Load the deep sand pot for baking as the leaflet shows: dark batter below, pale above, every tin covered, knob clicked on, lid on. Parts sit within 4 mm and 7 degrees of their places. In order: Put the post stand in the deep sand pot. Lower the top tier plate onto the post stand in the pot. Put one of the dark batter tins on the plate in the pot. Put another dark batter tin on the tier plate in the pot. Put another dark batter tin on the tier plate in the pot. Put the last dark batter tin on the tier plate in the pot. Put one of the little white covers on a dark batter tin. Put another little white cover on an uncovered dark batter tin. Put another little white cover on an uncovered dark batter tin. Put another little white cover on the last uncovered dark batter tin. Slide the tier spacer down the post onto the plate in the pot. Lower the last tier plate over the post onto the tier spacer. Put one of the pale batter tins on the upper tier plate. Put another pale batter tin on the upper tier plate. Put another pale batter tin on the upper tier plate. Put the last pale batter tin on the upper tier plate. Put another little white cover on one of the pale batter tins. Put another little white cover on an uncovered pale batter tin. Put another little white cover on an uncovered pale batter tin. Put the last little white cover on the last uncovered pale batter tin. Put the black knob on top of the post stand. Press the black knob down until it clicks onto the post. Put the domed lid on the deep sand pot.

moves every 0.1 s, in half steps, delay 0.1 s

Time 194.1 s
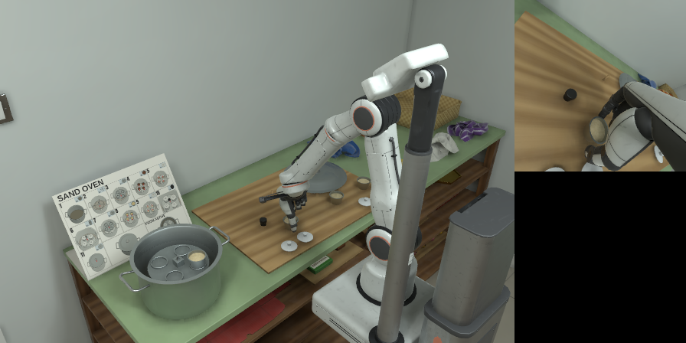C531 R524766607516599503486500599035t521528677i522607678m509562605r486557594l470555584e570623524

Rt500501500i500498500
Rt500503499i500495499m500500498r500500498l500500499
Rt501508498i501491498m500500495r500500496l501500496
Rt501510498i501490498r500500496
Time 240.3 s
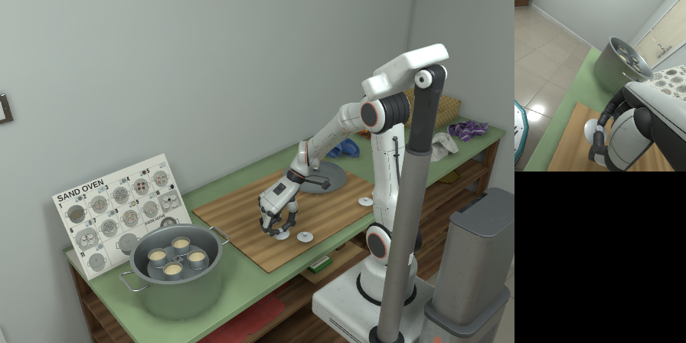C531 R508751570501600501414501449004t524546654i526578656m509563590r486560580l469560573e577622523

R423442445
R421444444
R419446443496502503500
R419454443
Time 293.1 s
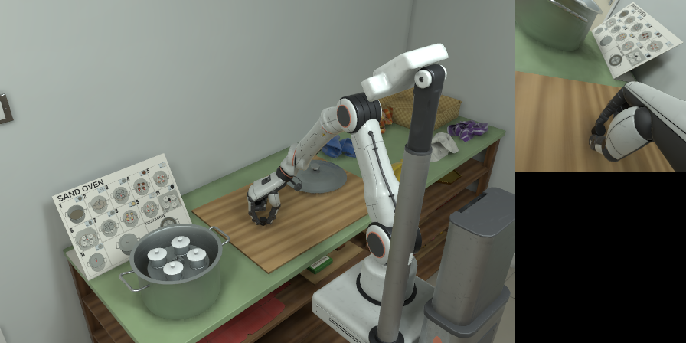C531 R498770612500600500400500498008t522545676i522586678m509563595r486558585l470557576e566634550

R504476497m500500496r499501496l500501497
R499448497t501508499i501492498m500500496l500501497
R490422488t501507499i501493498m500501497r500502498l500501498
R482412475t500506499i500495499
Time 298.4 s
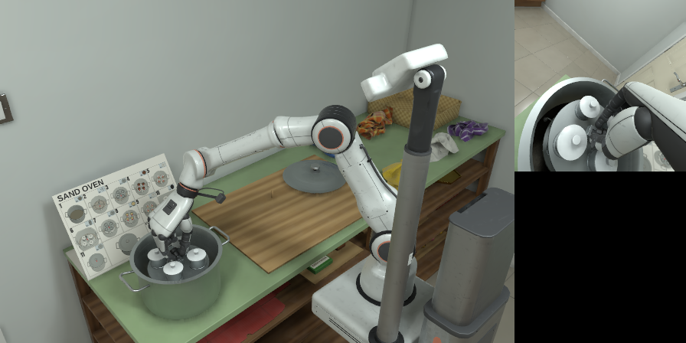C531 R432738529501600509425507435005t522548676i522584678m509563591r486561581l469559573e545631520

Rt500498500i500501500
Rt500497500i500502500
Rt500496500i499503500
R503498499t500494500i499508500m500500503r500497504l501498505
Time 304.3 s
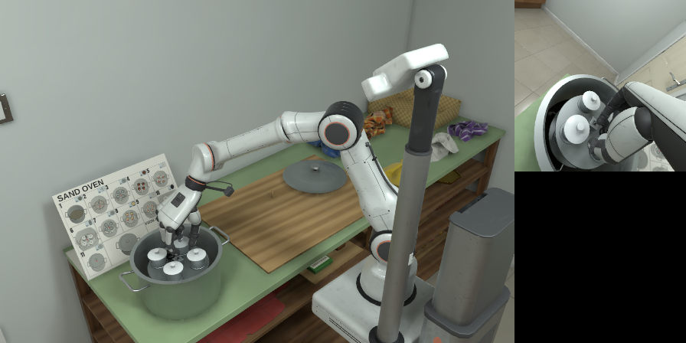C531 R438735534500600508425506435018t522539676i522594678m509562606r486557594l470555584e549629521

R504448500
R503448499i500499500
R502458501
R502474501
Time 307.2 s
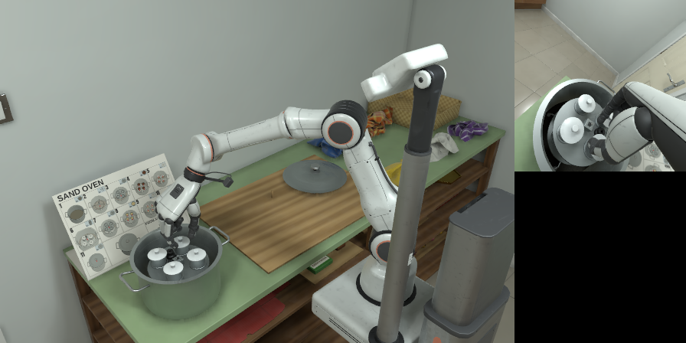C531 R437725534501600509425506435019t522539676i521597679m509562606r486557594l470555584e552628520

Ri500498499
hold
hold
hold
hold
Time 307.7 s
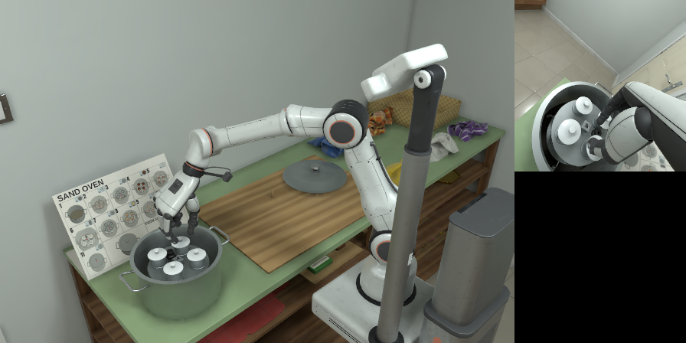C531 R437724534501600509425507435018t522539676i521594678m509562606r486557594l470555584e552628520

hold
R502500501
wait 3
R497498501500514500500t500503500i500497500
R492500502500530500500t500502500m500500499r500500499
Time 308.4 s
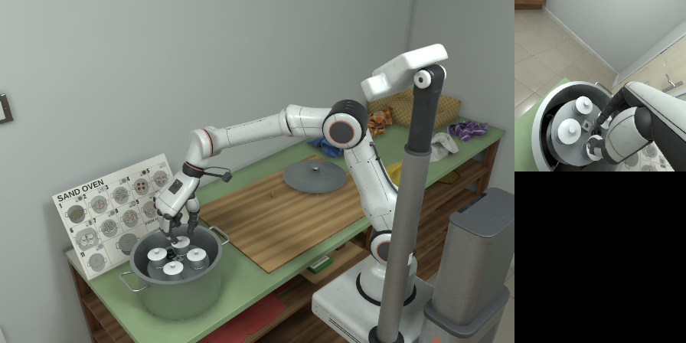C531 R437724534502600509422507437018t522539676i521594678m509562605r486557594l470555584e552628519

R491502504500536500500t499500500i500499500m499500500r499500500
R492502502500534500500t499500500i500499500
R492500502500534500500t500504499i500495499m500500499r500501498l500500499
R492498502500536500500t500499500i499500500m500500501r500501500l500500501
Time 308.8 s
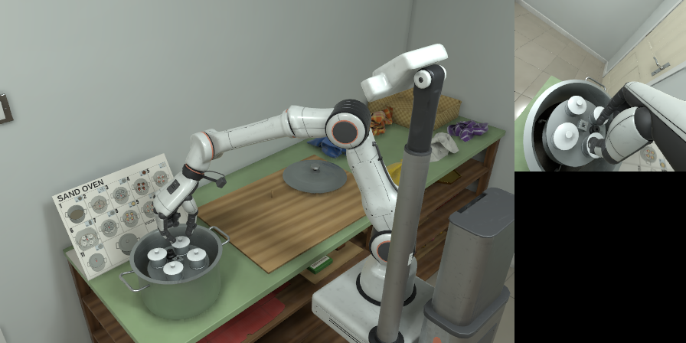C531 R435725535505600507409508460014t521541676i522591678m509562605r486557593l470555584e554627518

R492498502500536500500t501503499i501497499m500500499r500500499l501500499
R492500502500534500500t500499501i500501501m499500501r500500501l501500501
R494500503502534501500t500501500i501498500m499500500l501500500
R494500503501534503500t500504500i501495499m500500497r500500497l500501498
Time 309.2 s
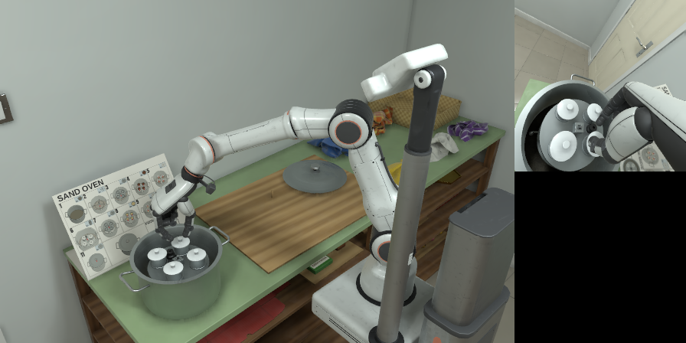C531 R433725536508600505402509482013t522542676i522591678m508562605r486557593l470555584e555626516

R495498502499532502500t500500501i500501500m500500501r500500501l500500501
R495500502500532500500t500499501r500500501l500500501
R495500502500532500500m499500502
R495500502500530500500
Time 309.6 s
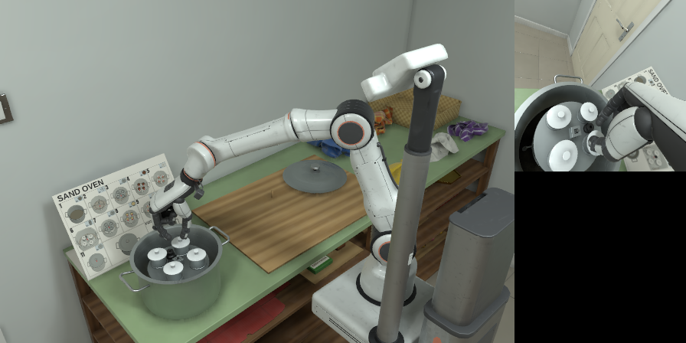C531 R431726536509600502401509508013t521542677i523591678m508562606r486557594l470555585e555626514

R495500504500530500500
R495500502500532500500
R495500502500534500500
R494500503500534500500m499500500
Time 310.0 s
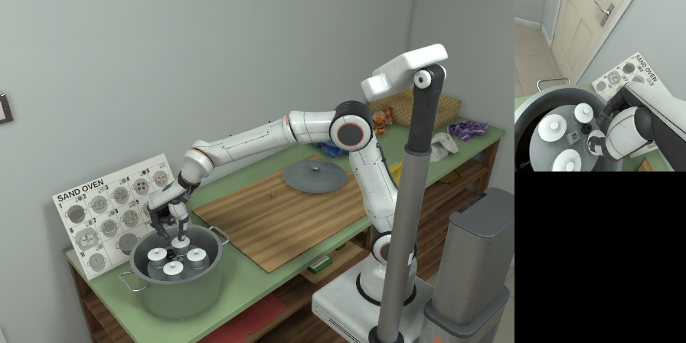C531 R429726537509600498407509534013t521542677i523591678m508562606r486557594l470556585e553626513

R494502503500534500500i501500500
R494502503500534500500m499500500
R494502503500534500500i501500500
R492500502500534500500i501500500m499500500
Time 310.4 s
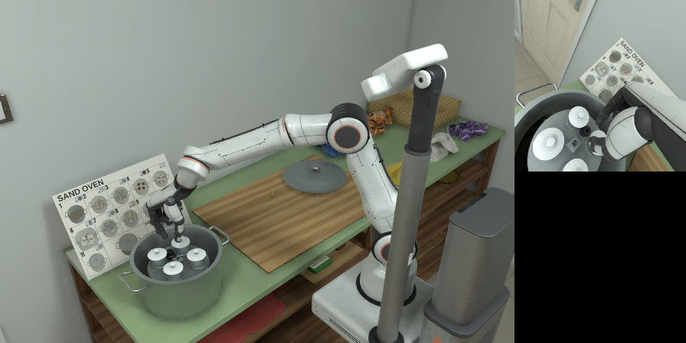C531 R427727537508600495417510555013t521542677i524591678m507562606r486557594l470556585e550628512

R492500502500534500500
R492502502500532500500
R495500502501520498500
Rm499500500
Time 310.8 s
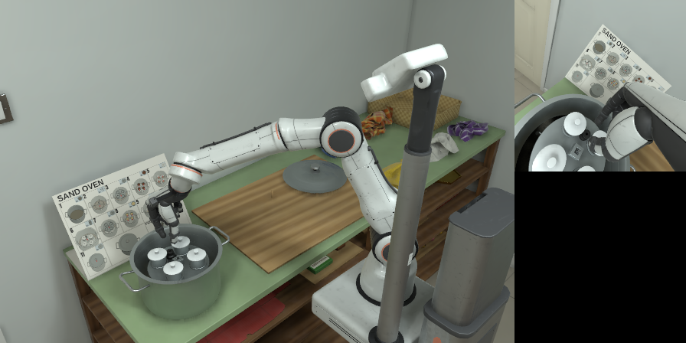C531 R425727538506599492432510573013t521542677i525591678m506562606r486557594l470556585e546630511

hold
hold
Rt500497500i502504500m499500500
Rt500492500i502509500
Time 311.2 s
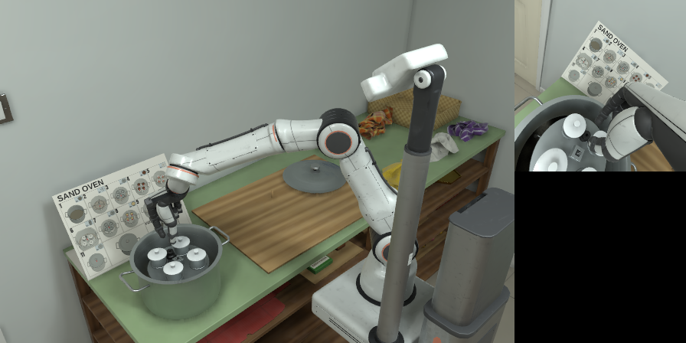C531 R425727538507599493433510574016t521540677i527592678m505562606r486557594l470556585e546630511

Rt500487500i501511500
Rt500484500i499513500m499500500
Rt500482500i502517501
Rt500482500i502517501
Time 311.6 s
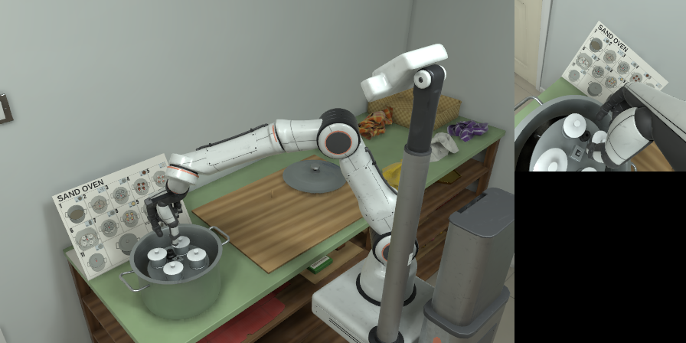C531 R425727538507599493433510574041t521523677i528608678m504562606r486557594l470556585e546630511

Rt500482500i501518500
Rt500484500i496518499m501500500
Rt500487500i495514499m502500500
Rt500503500i495497500m502500500
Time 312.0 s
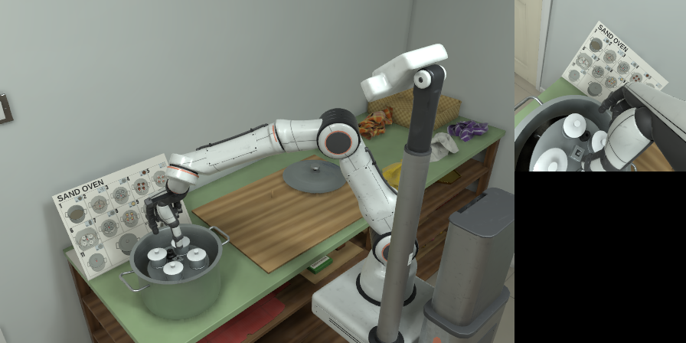C531 R425727538507599493433510574076t521500677i525633678m506562606r486557594l470556585e546630511

Rt500510500i497487500m502500500
hold
Rt500509499i499490499m501500500
Rt500509500i500489500m501500500
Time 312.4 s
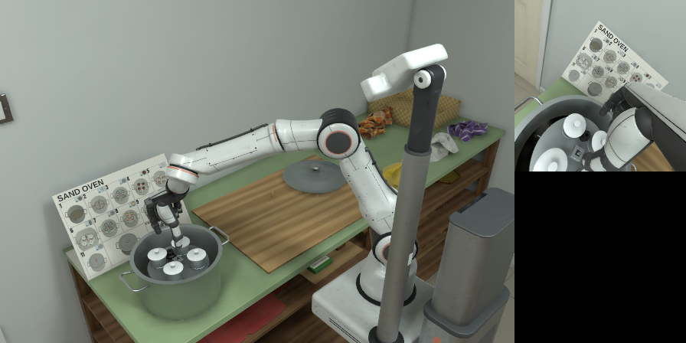C531 R425727538507599493433510574056t521512677i522618678m507562606r486557594l470556585e546630511

Rt500509500i500488500
Rt500510500i500488500
Rt500510500i499488500m501500500
Rt500510500i499489500
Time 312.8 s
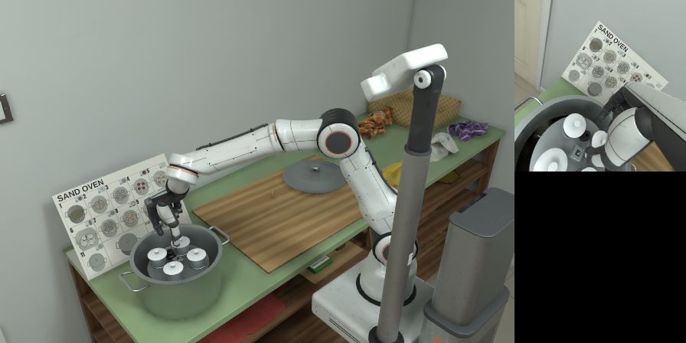C531 R425727538507599493433510574033t521526677i522601678m509562606r486557594l470556585e546630511

Rt500510500i499488500
Rt500511500i499495500
Rt500507500i500499500
Rt500504499i500494499m500500499r500500499l501500499
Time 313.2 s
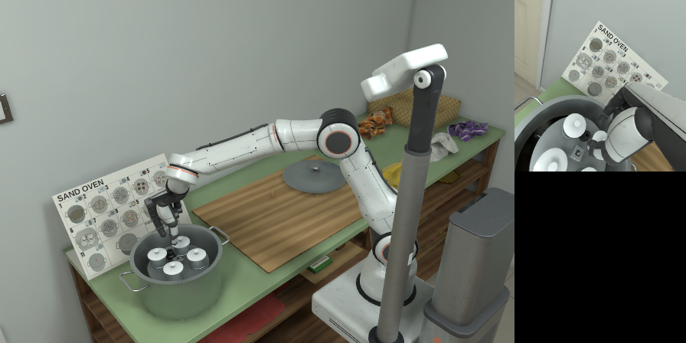C531 R425727538507599493433510574019t521538677i522594678m509562606r486557594l470556585e546630511

Rt500502500i500497500m499500500r500499500l501500500
Rt500501500i500499500m499500500r500499500
Rt500506499i500496499m500500499r500500499l500500499
Rt500502500i499500500m501500500r500501500l500500501
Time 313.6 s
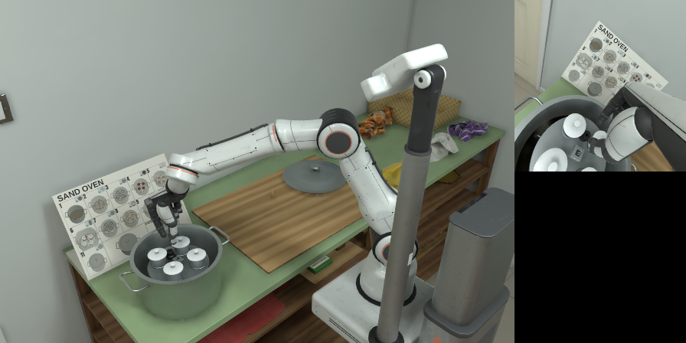C531 R425727538507599493433510574014t522540677i522590678m508562605r486557593l470555584e546630511

Rt500502499i501498499m499500500l501500500
Rt499500500i500502500m499500501r500500501l500500501
hold
Rt500500501
Ri500502501
Rm499500500
R503502499t500501500i501500500
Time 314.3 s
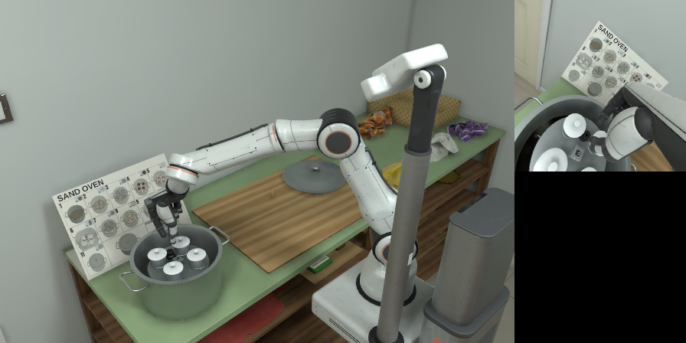C531 R425727538507599493433510574013t521542677i523591678m508562606r486557594l469555585e546630511

R503524499
R503544499m499500500
R503548499499502502500
R503532499i501500501m499500500
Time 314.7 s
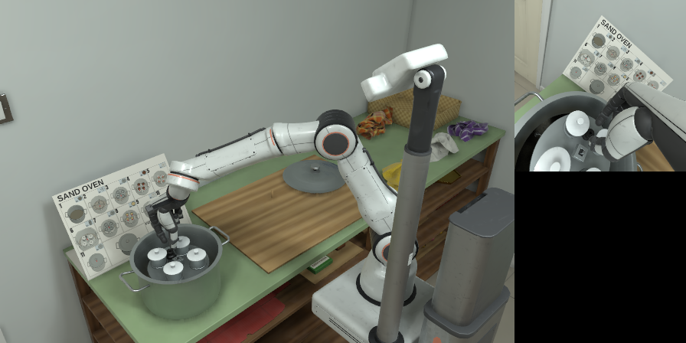C531 R425735538507599492433510574012t521543677i524590678m507562606r486557594l469555585e544631511

R504516500
Ri501500500
hold
Ri501500500
Rm499500500
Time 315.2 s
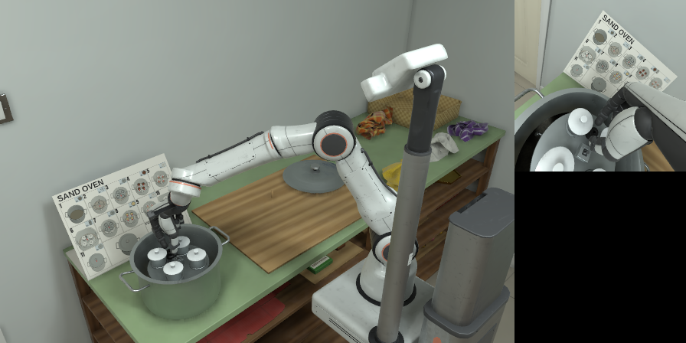C531 R425737538506599492434510574012t521543677i526589678m506562606r486557594l469555585e543631511

R501502498
R501506498498498499500
R503508499
R502508501500500500500
R502508501
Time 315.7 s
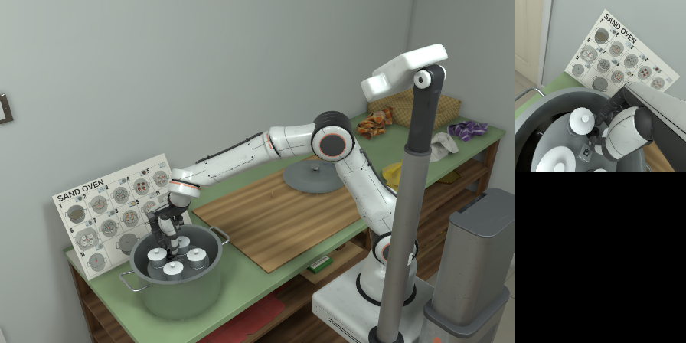C531 R425739538507599492433511573012t521543677i526589679m506562606r486557594l469555585e542632512

R503506499
R503504499i500501500
R502504501m499500500
R502504501
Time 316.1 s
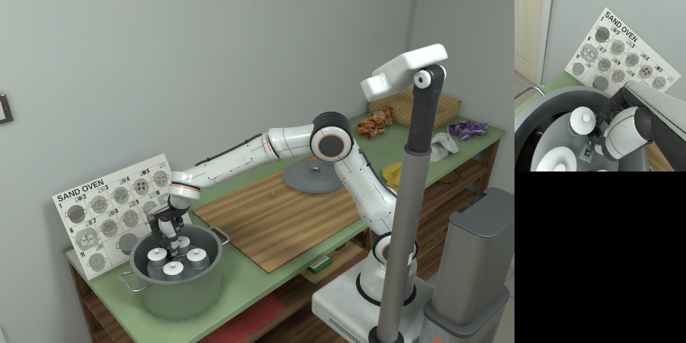C531 R425741538507599492433511574011t521544677i526589678m506562606r486557594l469555585e541632512

R502504501i501500500
hold
Rt500498500
Rm499500500
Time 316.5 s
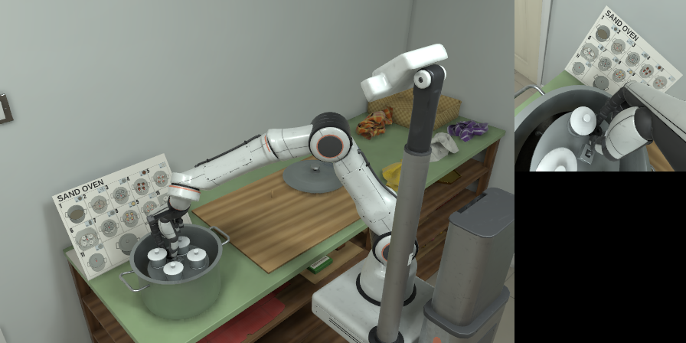C531 R425742538507599492433511574010t521544676i528589678m504562606r486557594l469555585e541633512

hold
Rt500497501i500501500
R504498502500506500500
R505498503500514500500t500496501i501501500m499499500
R505498503502516501500
R505498503502514501500m499500499
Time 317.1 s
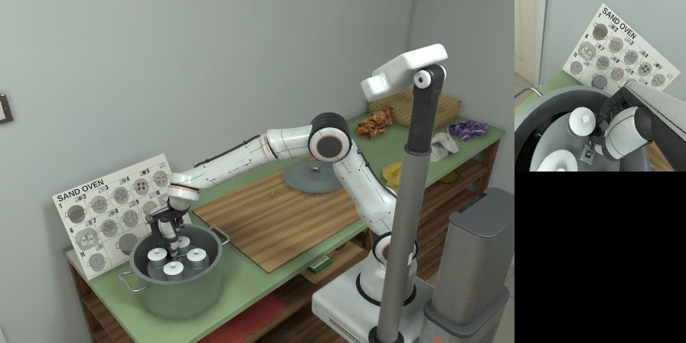C531 R425742538506599491438511578011t521543677i529589678m504562606r486557594l469555585e541633511

R504498500500510500500m499500499
R503498499
Ri501501500m499500500
Rt500502500i500501500m499500500
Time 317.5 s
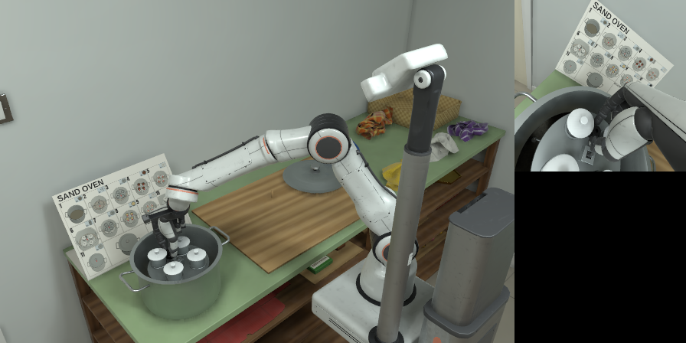C531 R425742539506599491443511581012t521543677i530589678m503562606r486557594l469555585e540633511

Rt500505500i500499500m499500500
Rt500505500i499500500m499500500
Rt500505500m498500500
Rt500505500i500499500
Rt500505500i499499500m500499500
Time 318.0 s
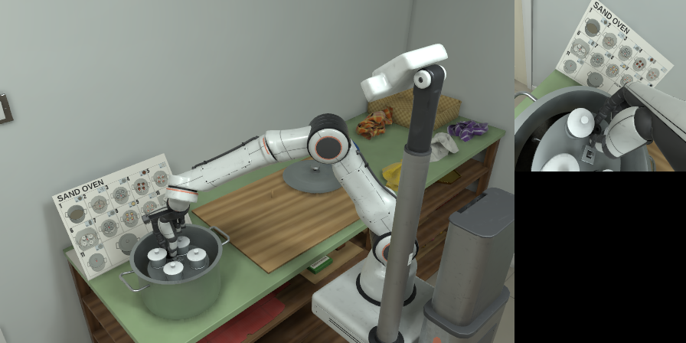C531 R425742539506599491443511581006t522548677i530589678m502562606r486557594l469555585e540633511

Rt500501499i497503499m502500500
Rt500504498i496499498m503500498r500500498l501500498
Rt501507498i497494498m503499495r500500496l501500496
Rt501508498i498491498m502499495r500500496
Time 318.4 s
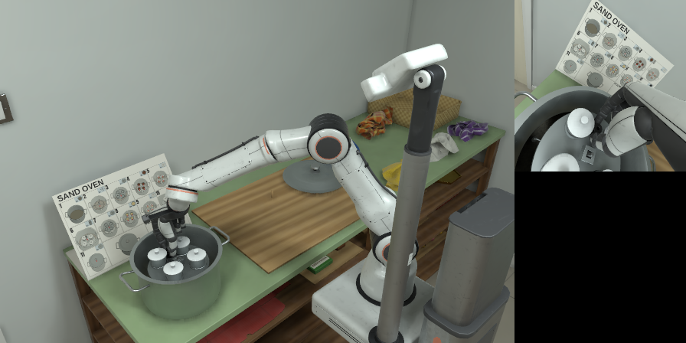C531 R425742539506599491443511581004t521551676i527590677m505562604r486557593l470556584e540633511

Rm502500495r500500496l501501496
Ri499492498m502500495r500500496l501501496
Rt501507498i499493498m501500496r500500496
Rm501500496r500501496l500501497
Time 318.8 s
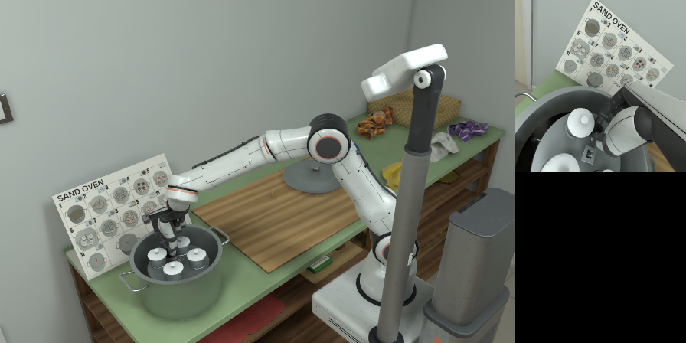C531 R425742539506599491443511581002t521551676i525589678m508561597r486557587l470557578e540633511

Rm501500496r500501496l500501497
Rt501507498i500492498m501500496r500501496l500501497
R502490501t500507498m500501496r499501496l500501497
R501480503
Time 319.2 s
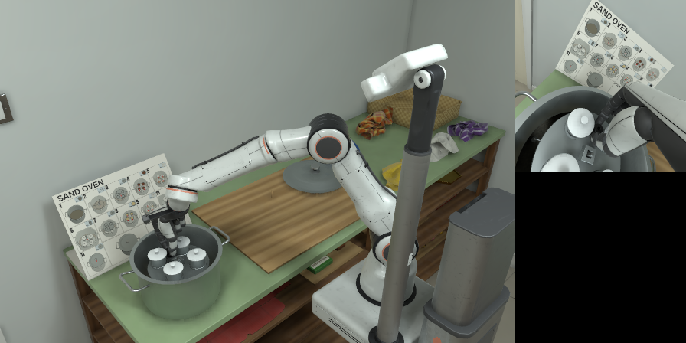C531 R425742539506599491443511581002t520552676i524589677m509561592r486558582l470558575e540633511

R497474505i500492498m501502498r499502498l500501498
R494476508
R492478511
R491480513t501507498m500501499r500502499
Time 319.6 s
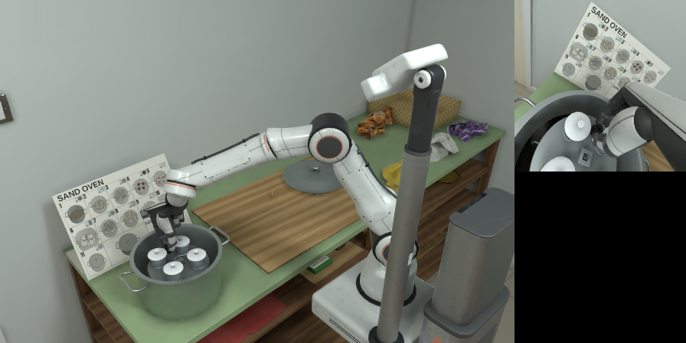C531 R423736540506599491443511581003t519552676i523589678m510564590r486559580l469559572e540633512

R494476511
R500474504
R502470501t500507498
R503470499
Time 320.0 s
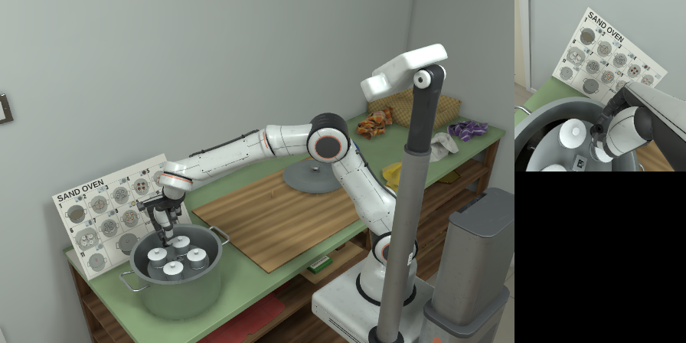C531 R422732542506599491443511581004t518552676i523589678m509564589r486561579l469559572e541633512

R503472499
R503472499
R503470499
R503472499
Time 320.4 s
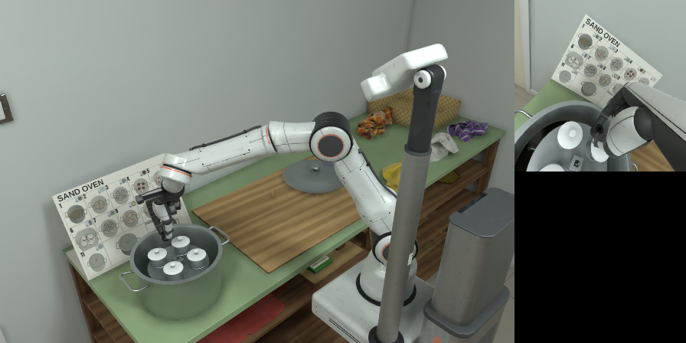C531 R422726542506599491443511581003t517552676i523589678m509564589r486561579l469559572e542632512

R503482499
hold
hold
R516498517504504497500
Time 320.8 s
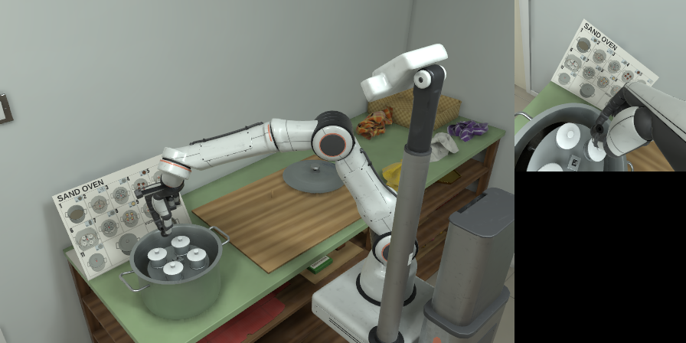C531 R422724542506599491443511581003t517552676i523589678m509564589r486561579l469559572e543632512

R532496537506510494500
R547496552506516492500
R557494560510520490500
R561492564511524488500
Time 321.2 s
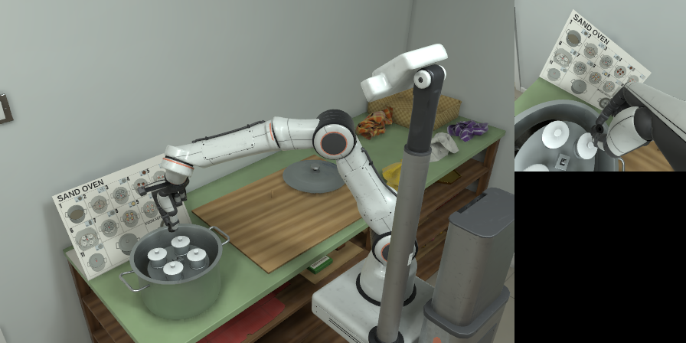C531 R430723550510599494451510586003t517552676i523589678m509564589r486561579l469559572e545631513

R563494565510526485500
R563500565511526483500
R563504565511526483500
R564508563510528481500
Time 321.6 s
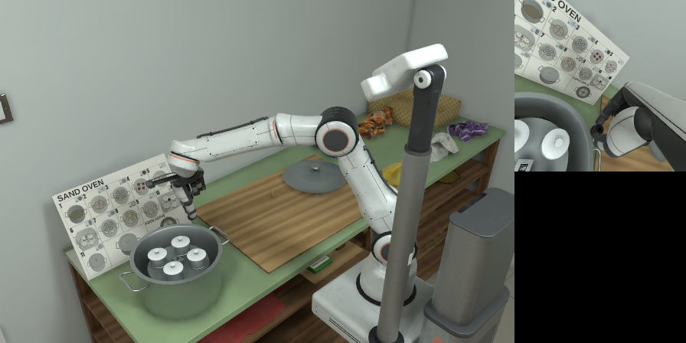C531 R443723565519598499469507595003t517552676i523589678m509564589r486561579l469559572e545631516

R565510562510528481500
R567516561509530478500
R568520559509530478500
R566526555507530479500
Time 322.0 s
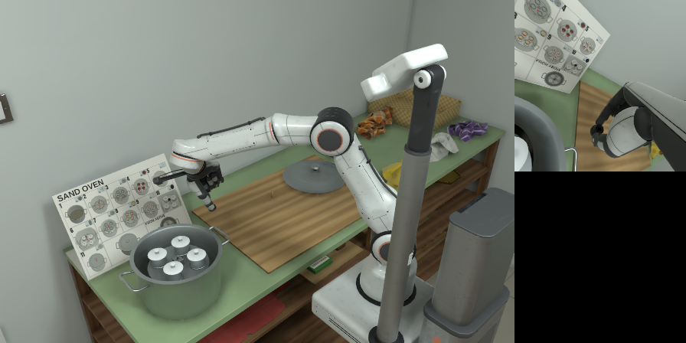C531 R460726579533594499494503600003t517552676i523589678m509564589r486561579l469559572e541633520

R568530554505530478500
R569534550503530477500
R568538547503530477500
R568542547503530477500
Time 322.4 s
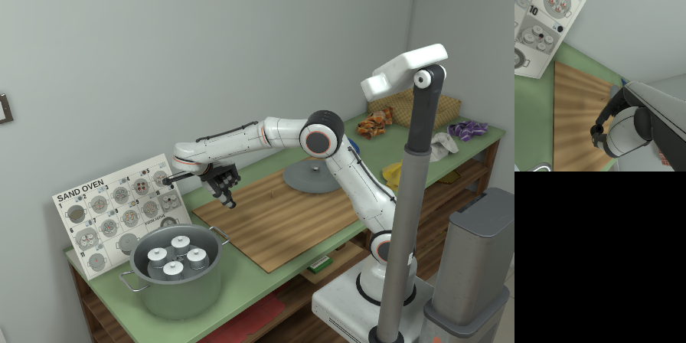C531 R474733590546588492516500599003t517552676i523589678m509564589r486561579l469559572e536639526

R570546548501530476500
R570546546499530477500
R569546545498528478500
R570546546498528478500
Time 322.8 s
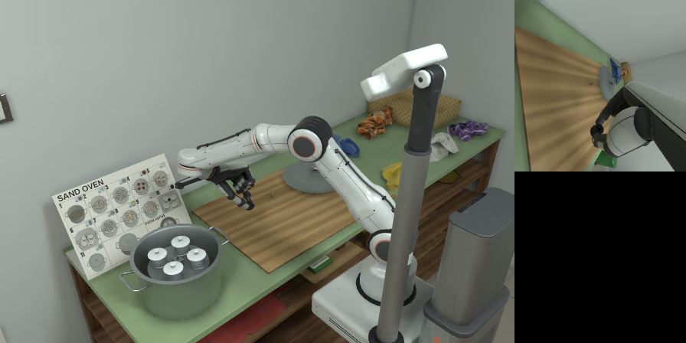C531 R488742598555581481535497593003t517552676i523589678m509564589r486561579l469559572e530648536

R569546545497526480500
R571546545496526482500
R571544545495524484500
R570544546495522484500
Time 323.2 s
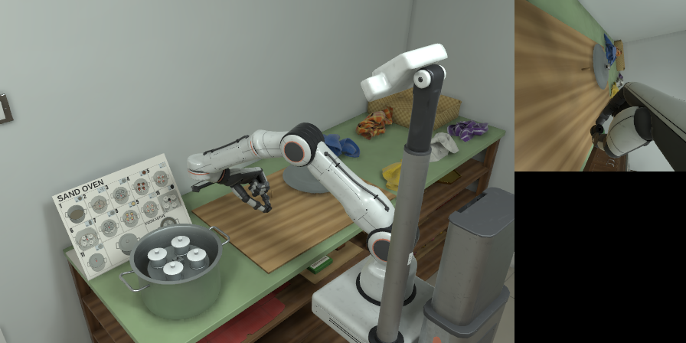C531 R503751607561572467553494584003t517552676i523589678m509564589r486561579l469559572e527658548

R567544545494520486500
R556536534495516488500
R543526525498512492500
R523512512
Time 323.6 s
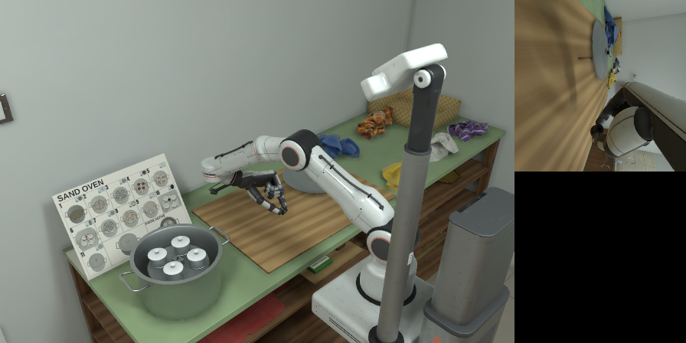C531 R516760615561565455564492576003t517552676i523589678m509564589r486561579l469559572e528667558

hold
R501498498
hold
hold
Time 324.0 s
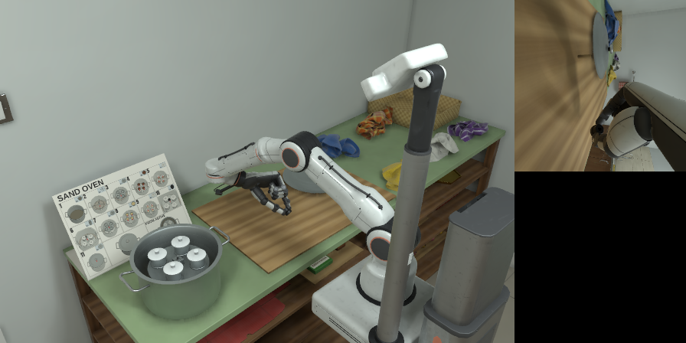C531 R518761616562564454565491575003t517552676i523589678m509564589r486561579l469559572e528668558

R500502500
R500508500501500498500
R501510498504498497500
R501510498
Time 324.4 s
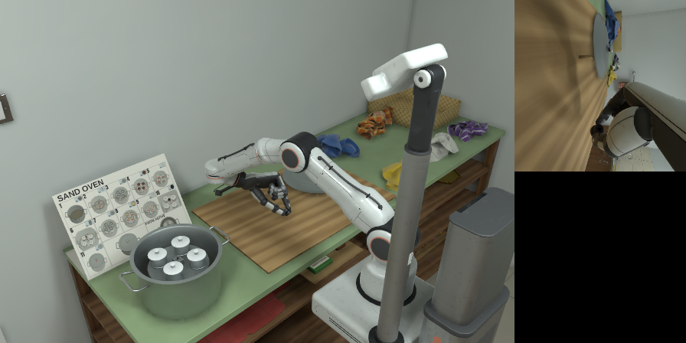C531 R517762616563564455564490576003t517552676i523589678m509564589r486561579l469559572e527669558

R501508498503500499500
R501510498
R501510498503498499500
R501510498
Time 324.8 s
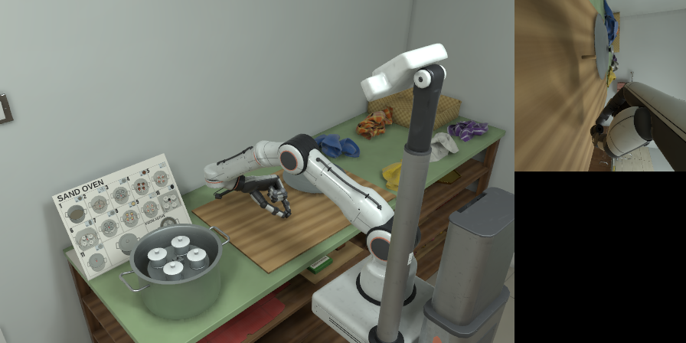C531 R517765616563564457564488576003t517552676i523589678m509564589r486561579l469559572e526670558

R501510498503500499500
R501510498503500499500
R501510498
R501508498
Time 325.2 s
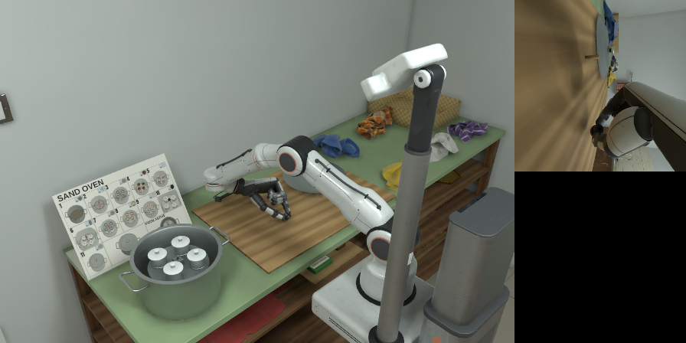C531 R517767616564564458563486576003t517552676i523589678m509564589r486561579l469559572e525672558

R499506502
R497504505
R495504504
R495504504
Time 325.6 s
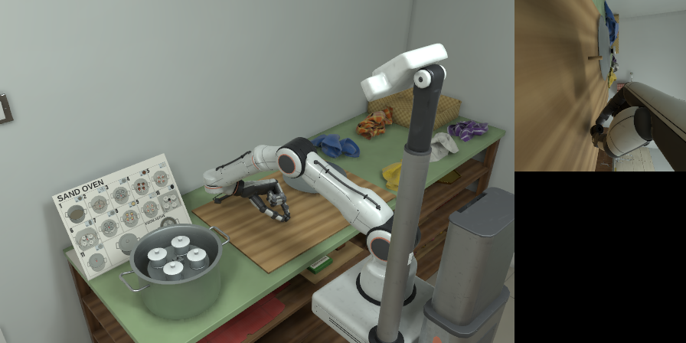C531 R516769616564564458563486576003t517552676i523589678m509564589r486561579l469559572e525674559

R495504504
R495504504
R496504503
R496506503
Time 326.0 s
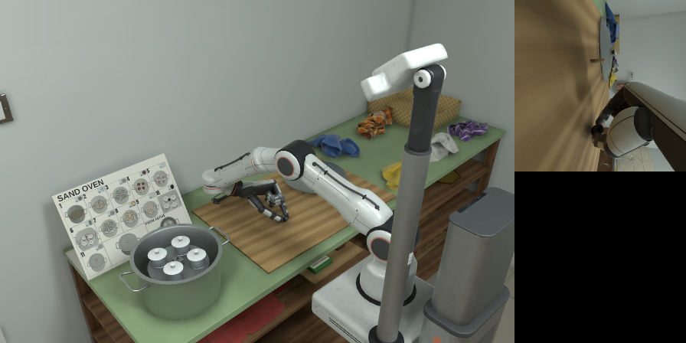C531 R515770617564564458564486576003t516552676i523589678m509564589r486561579l469559572e524676559

R499506502
R499506502
R499506502
R500506500
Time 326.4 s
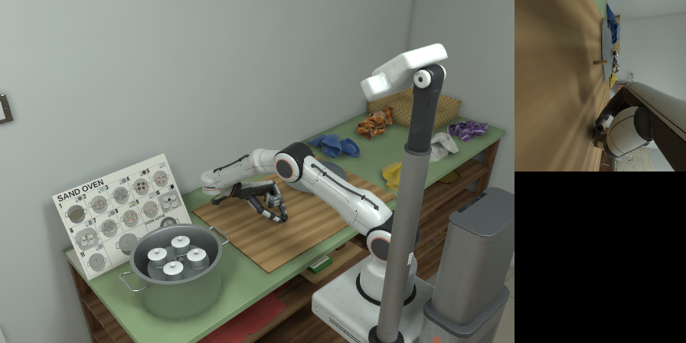C531 R514771618564564458563486576003t517552676i523589677m509564589r486561579l469559572e523678560

hold
R503498499
hold
hold
